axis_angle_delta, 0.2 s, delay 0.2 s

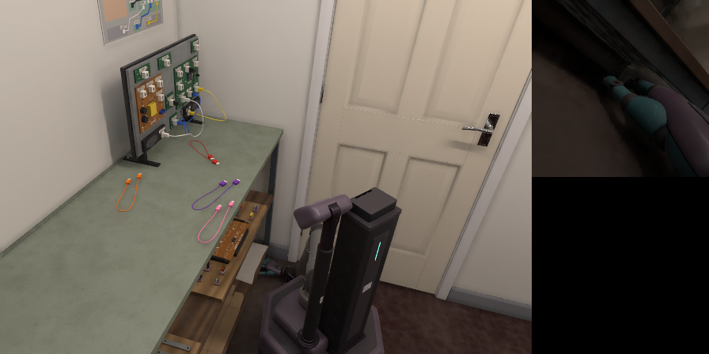R 562 -128 -22, 57 28 -77, 69 35 64, 31, tips 69 88 87, 32 129 110, 5 138 116, -21 130 111, -46 109 96. Base. Camera -660 954 1667, 64 -55 -53, -62 -78 7

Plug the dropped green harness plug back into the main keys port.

position: 1.9 1.0 0.0; gripper: 3.0; thumb: 0.0 0.0 0.0; index: 0.0 0.0 0.0; middle: 0.0 0.0 0.0; ring: 0.0 0.0 0.0; little: 0.0 0.0 0.0
